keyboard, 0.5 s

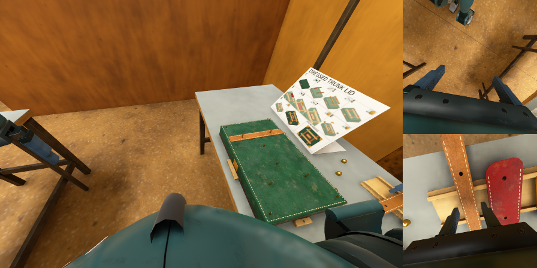R 737 510 178, 0 100 0, 27 0 -96, 50. L -375 242 138, 0 100 1, -87 0 -49, 110. Base. Head -10 45. Camera 546, 0 71 71, 100 0 0

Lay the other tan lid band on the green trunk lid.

R> f5
